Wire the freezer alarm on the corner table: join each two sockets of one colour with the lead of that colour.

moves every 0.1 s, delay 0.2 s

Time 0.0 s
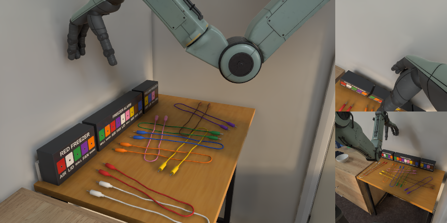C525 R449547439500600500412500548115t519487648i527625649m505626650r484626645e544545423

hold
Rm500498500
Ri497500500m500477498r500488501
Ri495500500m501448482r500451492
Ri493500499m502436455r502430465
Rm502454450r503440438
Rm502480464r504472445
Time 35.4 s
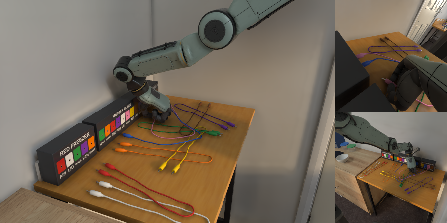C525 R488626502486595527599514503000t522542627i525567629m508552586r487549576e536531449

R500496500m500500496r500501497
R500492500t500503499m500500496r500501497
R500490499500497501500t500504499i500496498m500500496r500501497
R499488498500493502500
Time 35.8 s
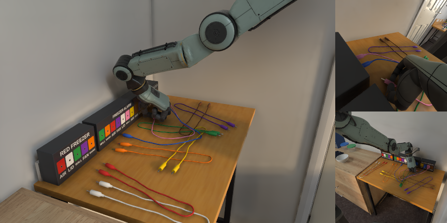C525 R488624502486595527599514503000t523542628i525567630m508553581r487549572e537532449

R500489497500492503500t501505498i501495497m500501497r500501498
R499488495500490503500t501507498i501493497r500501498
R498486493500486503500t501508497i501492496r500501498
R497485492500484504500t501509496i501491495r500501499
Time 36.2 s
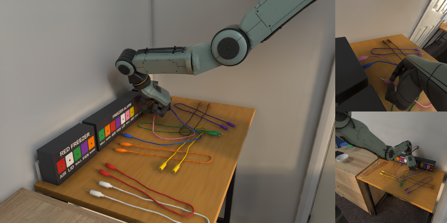C525 R487619501480595525598517513000t522542628i525567631m508553577r487550569e544541445

R497488491499482504500i502490494
R497492490499478504500t502510495
R496496489499475504500
R495499488498474503500t502509496i502491495
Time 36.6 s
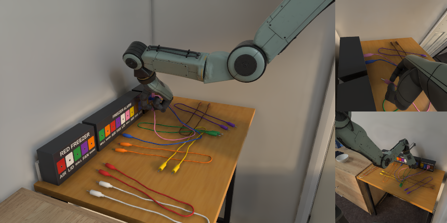C525 R485613497469593517589523538000t522543629i525567631m508554576r487552567e555550439

R494500487498474503500t502508496i502492495
R494500485498475504500t502509496i502491494
R493501482497475504500t501508497i501492495
R491501479496475504500t501507497i501493496
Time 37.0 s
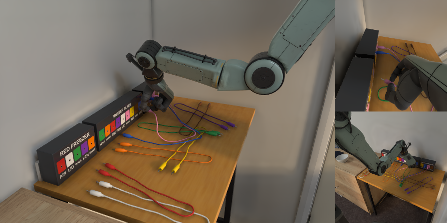C525 R483612490461592500566529569000t522543629i525567631m508554576r487552568e566557434

R490501478495477503500t501508496i501492495
R490501478495481503500t502509496i502491495
R491501485496488502500t502508496i502492495
R493500495t502509496i502491495
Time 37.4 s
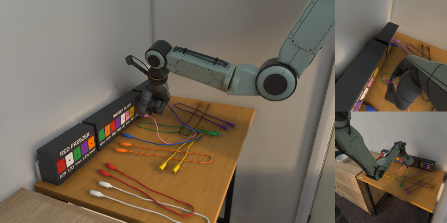C525 R479612480460589479536536586000t522542629i525567631m508554576r487552568e573561431

R495500501t501508497i501492495
Rt501504498i501495497
R500500501500500501500i501495497
hold
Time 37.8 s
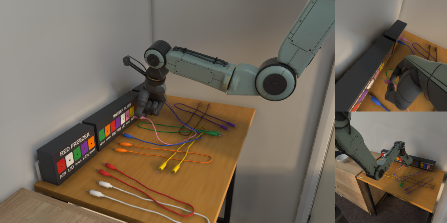C525 R476613478460588474530539587000t522542629i525567631m508554576r487552568e573561431

hold
R495502502499505499500
R491504504499509499500
R491502504
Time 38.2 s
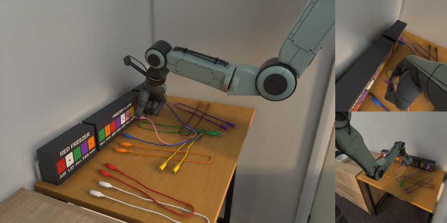C525 R476613478460588475530539587000t523542628i525567631m508554576r487552568e573561431

R494501503500502500500
R496499502
R496499502
R496500502
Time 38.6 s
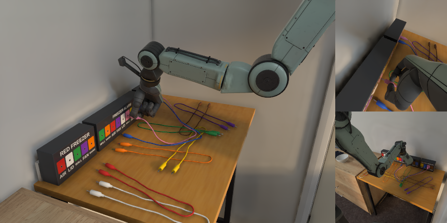C525 R472614479458588477537539584000t523542628i525567631m508554576r487552568e568559433

R497500501
hold
Rt501505498i501494496
Rt501506498i501493496
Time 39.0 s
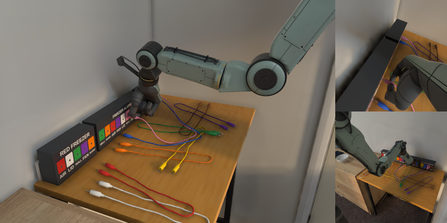C525 R471614480458588477537539584000t523542628i525567631m508554576r487552568e567558433

Rt501505498i501494496
hold
Rt502509496i502490494m500500501r500500501
R499500501t503514493i503486491
R498500501t503517492i504483489
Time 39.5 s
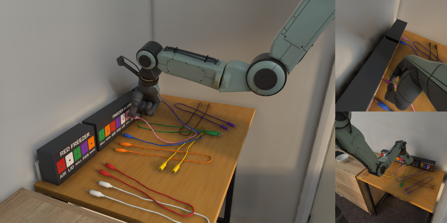C525 R471614480458588477537539584000t522542629i525567631m508554576r487552568e567558433

R496500501t503520490i504481487r500500499
R494499502t504522488i505479485m500500499
R493499503t504524486i505477483
R492499503
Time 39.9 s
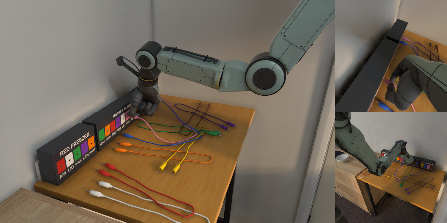C525 R470614480458588477537539584000t523543629i525567631m508554577r487552568e566558434

R491498503
R489498504
R489498504
R490498503
